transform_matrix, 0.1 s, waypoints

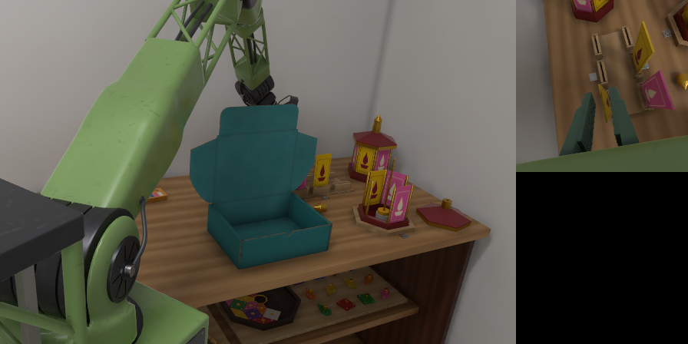R 1099 195 143, 48 -34 -81, -54 -84 4, 22. Base. Camera -297 -432 681, 82 43 -39, 50 -86 9
matrix: 0.692 -0.538 0.481 1.099 -0.416 -0.842 -0.343 0.195 0.590 0.037 -0.807 0.143; gripper: 0.022
base: 0.000 0.000 0.000

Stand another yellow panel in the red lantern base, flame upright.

matrix: 0.692 -0.538 0.482 1.100 -0.416 -0.842 -0.343 0.195 0.591 0.037 -0.806 0.135
